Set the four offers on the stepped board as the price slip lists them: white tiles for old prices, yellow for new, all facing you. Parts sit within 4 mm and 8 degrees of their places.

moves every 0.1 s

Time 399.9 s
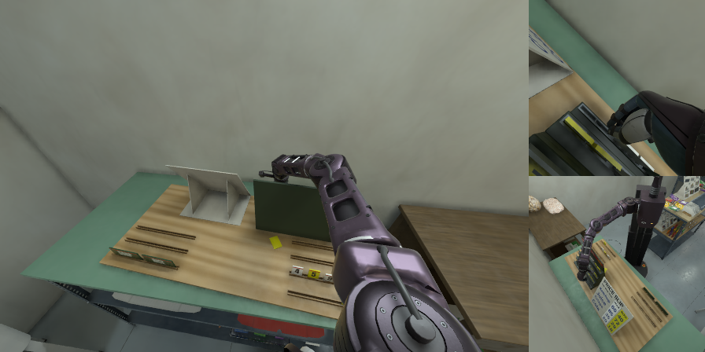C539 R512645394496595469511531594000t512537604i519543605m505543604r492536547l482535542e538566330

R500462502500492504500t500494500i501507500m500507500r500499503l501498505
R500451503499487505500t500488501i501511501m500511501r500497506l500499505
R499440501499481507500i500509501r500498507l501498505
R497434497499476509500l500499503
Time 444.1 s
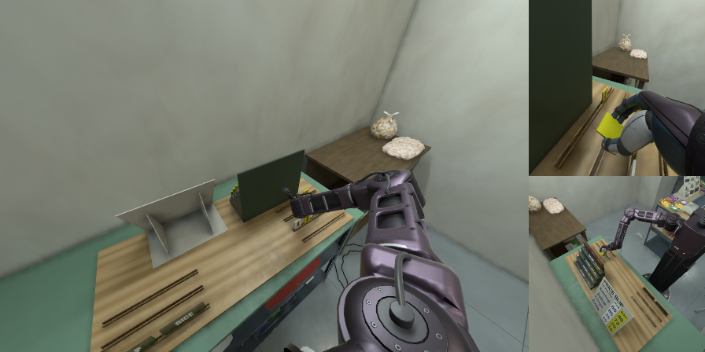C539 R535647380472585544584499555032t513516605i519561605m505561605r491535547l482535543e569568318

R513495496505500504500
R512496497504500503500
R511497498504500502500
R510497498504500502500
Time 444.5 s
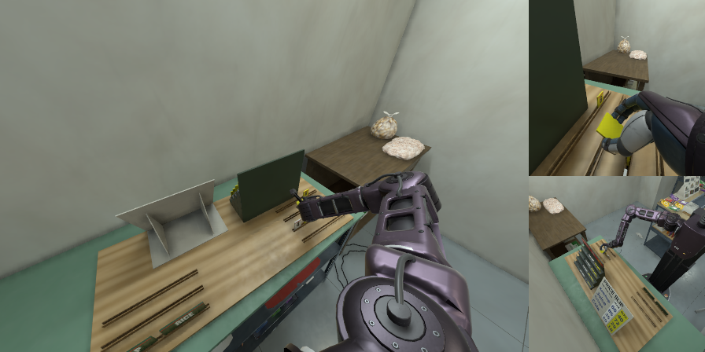C539 R540645379468581549584500555032t513516605i519561605m505561605r491535547l482535543e574567315

R510498497504500503500
R510498497504500503500e512504489
R510498497504500502500e513508487
R510498497503500502500e513509486
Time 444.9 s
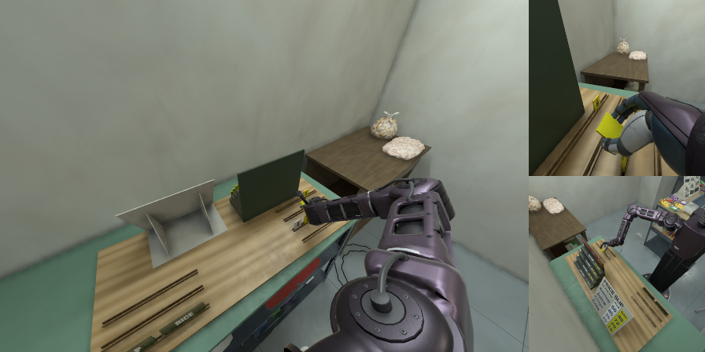C539 R544645378466578553584500555032t513516605i519561605m505561605r491535547l482535543e578568311

R510498498504500502500e513506486
R510499498504500503500e512508486
R510499498504500503500e511509486
R509499498504499503500e511510485
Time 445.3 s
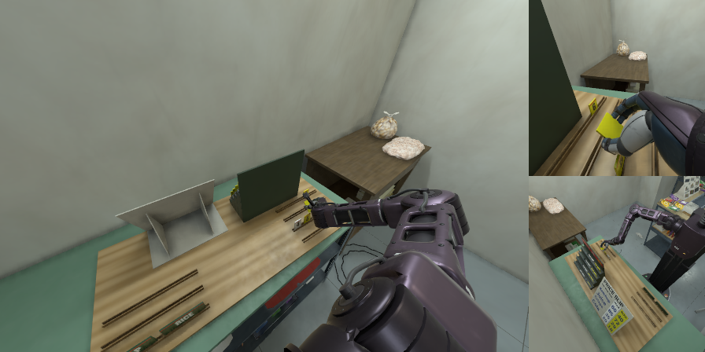C539 R548644378463574556584500555032t513516605i519561605m505561605r491535547l482535543e583571306

R511499498505500503500e512512482
R515500497506500503500e513514479
R519500496507501504500e515517473
R522502496508500505500e515524466
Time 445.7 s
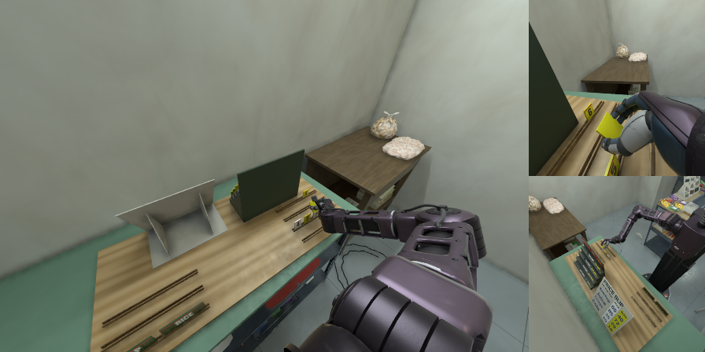C539 R553644377459567562583500555032t513516605i519561605m505561605r491535547l482535543e587576298

R526503495510500506500e513530461
R528505495511501507500e508536457
R528508495512501507500e501543455
R527511495512501508500e492550454
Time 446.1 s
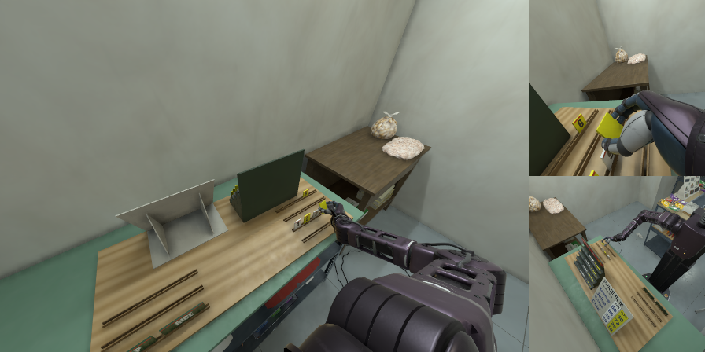C539 R564646376454554570584500555032t513516605i519561605m505561605r491535547l482535543e591589282

R525514495512500508500e482554456
R521515496511500507500e471555462
R516516497510500506500e461554471
R511513499509500505500e456548481
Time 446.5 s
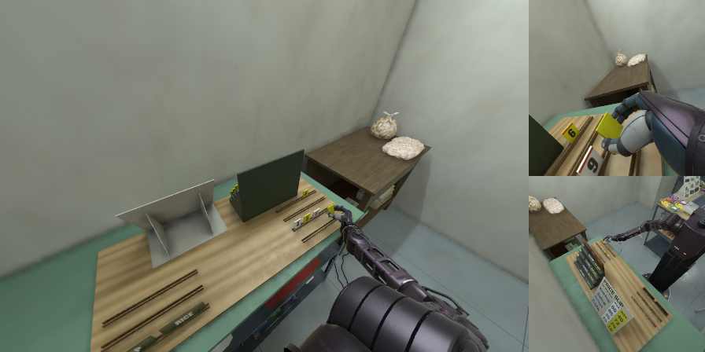C539 R573652375449539577583500555031t513516605i519561605m505561605r491535547l482535543e582609268

R508513498507501504500
R505512498505501504500
R502510498504500503500
R501505499503500502500
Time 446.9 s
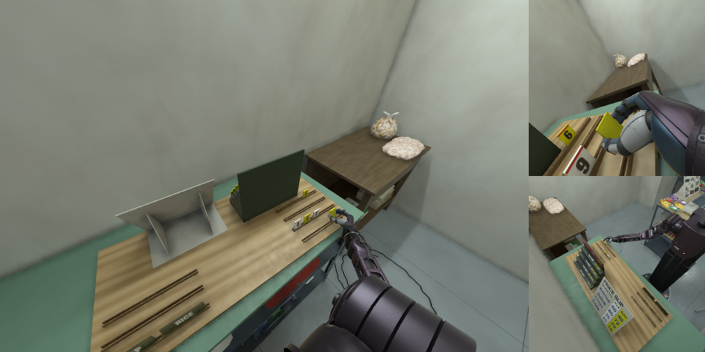C539 R575656374447531579583501555031t513516605i519561605m505561605r491535547l482535543e567622265

hold
R499499500
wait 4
R498499500
hold
hold
